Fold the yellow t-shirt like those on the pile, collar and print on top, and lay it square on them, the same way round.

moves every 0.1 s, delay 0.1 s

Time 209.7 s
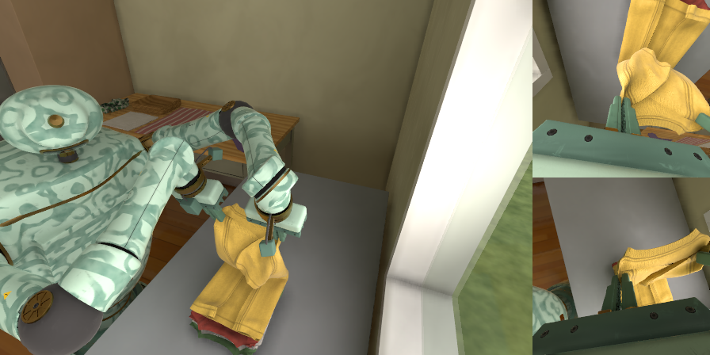C532 R472615391531590529588484455004e432591310 L508616376511591539407496538003e482567424

R508493521499500500500 L508493520498499501500
R508496521499500500500 L508496521
R508498520 L508498521500500500500
R507500518 L507500519
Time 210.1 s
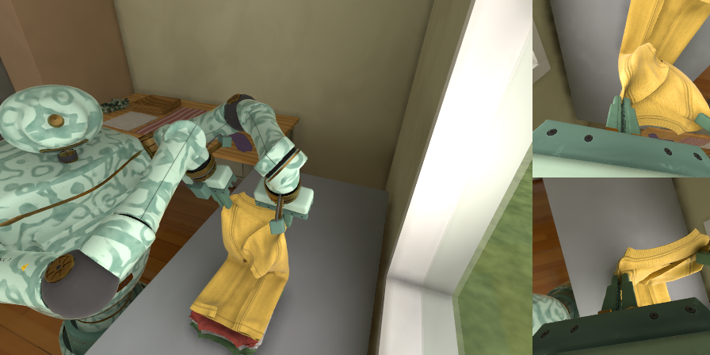C532 R475612400530591527588484456004e435586320 L512614384510593537407495537003e484565433

R506500515 L505500515
R504499511 L503499510e499496509
R502499507 L502499506e498495504
L501499503e498496502
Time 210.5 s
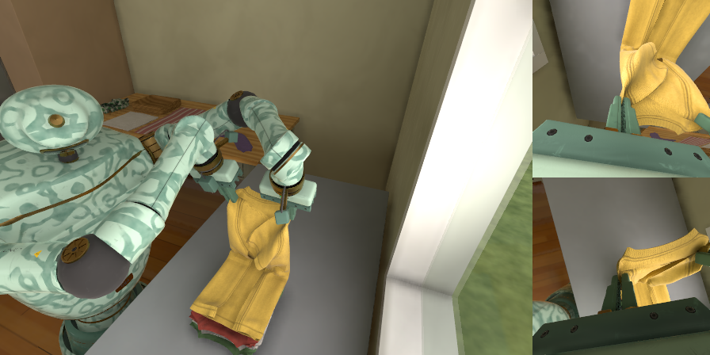C532 R478612406530591527588484456004e436585326 L514614390510593536407496537003e485565439

hold
hold
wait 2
R499500499 L499500499
R498502497 L498502497
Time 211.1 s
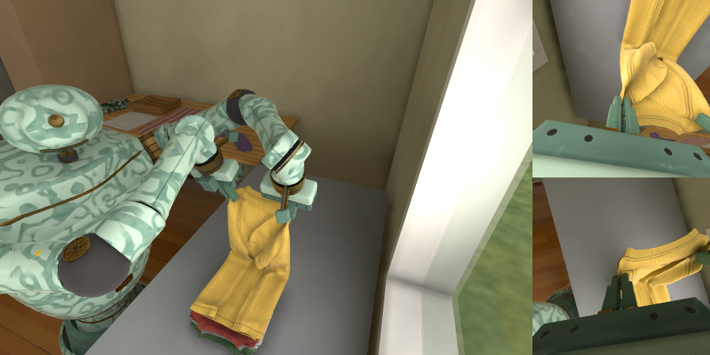C532 R478612406531591527588484456004e436585327 L514614391510593537407495537003e485564439

R497505495501500500500 L497505494
R495508492 L496507492
R494510489501500500500 L495510489501500500500
R493512487501500499500e498516482 L494512487502500499500
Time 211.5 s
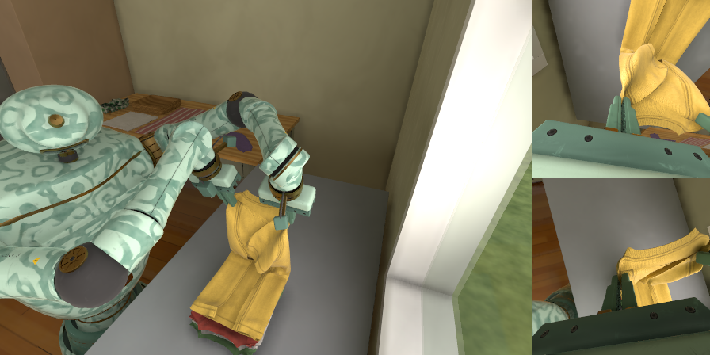C532 R477615403531591528588484456004e436587324 L513617388510592537407495537003e485565437

R494513486502500499500 L493513486503500499500
R493514486503500499500 L493514486503500499500
R493514486504500499500 L494514486504500498500
R493514486505500498500 L494514486505500497500
